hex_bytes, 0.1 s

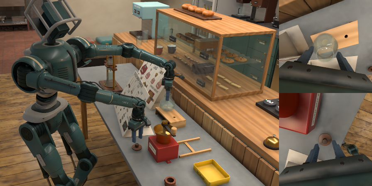R 15 910 1394, 0 100 -1, -63 -1 -78, 44. L 209 826 1774, 0 100 1, -15 1 -99, 76. Base. Camera 982, 1 42 91, 100 -3 0

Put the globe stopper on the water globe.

8008008008008008009968007FF80780080080061B800800800
